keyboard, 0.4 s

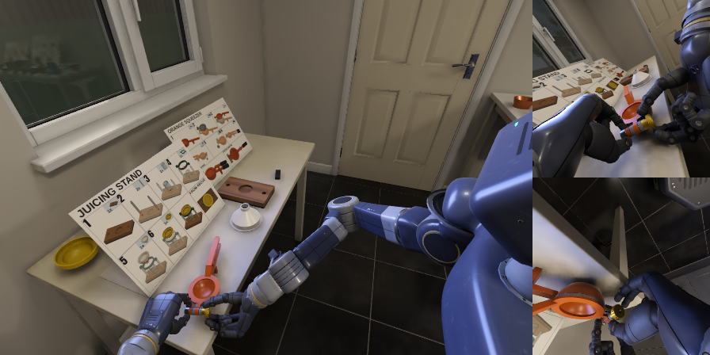R -156 631 341, -99 14 3, 12 95 -28, 29, tips 15 24 124, 24 69 126, 6 67 125, -10 40 66, -21 39 60. L -213 625 343, 16 86 49, -3 50 -87, 4, tips 16 -33 124, 17 -60 125, 7 -45 62, -10 -43 56, -22 -42 51. Base. Camera 671, -2 57 82, 100 3 0

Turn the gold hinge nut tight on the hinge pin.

R> r1 s1 x12 thumb 0 5 0 index 1 -8 0 middle 0 -7 0 L> x4
